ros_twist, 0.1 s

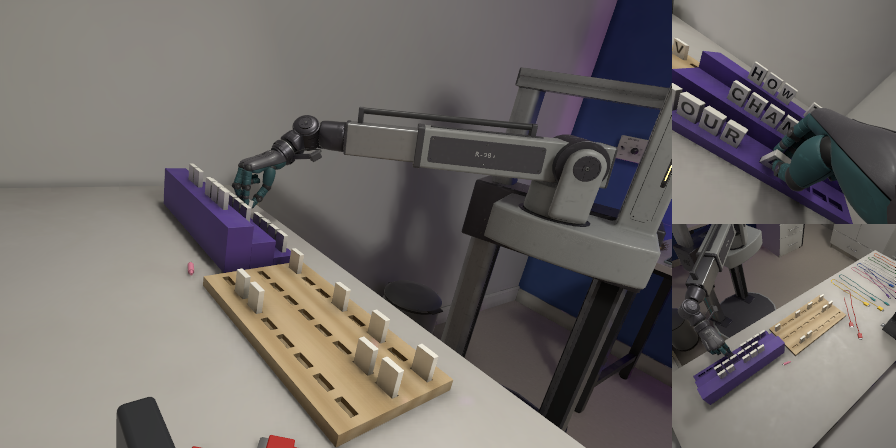R 476 -587 880, 28 3 -96, 90 -35 25, 5, tips 14 38 122, 23 57 122, 6 58 123, -8 29 64, -17 31 56. Base. Camera 1192 92 1200, -81 -49 -33, -56 81 17

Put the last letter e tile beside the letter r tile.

twist: {linear: {x: 0.020, y: 0.003, z: -0.011}, angular: {x: -0.04, y: 0.45, z: 0.04}}
gripper: {position: 0.000}
thumb: {thumb_x: 0.000, thumb_y: 0.000, thumb_z: 0.000}
index: {index_x: 0.000, index_y: 0.000, index_z: 0.000}
middle: {middle_x: 0.000, middle_y: 0.000, middle_z: 0.000}
ring: {ring_x: 0.000, ring_y: 0.000, ring_z: 0.000}
little: {little_x: 0.000, little_y: 0.000, little_z: 0.000}
cmd_vel: {linear: {x: 0.000, y: 0.000}, angular: {z: 0.00}}
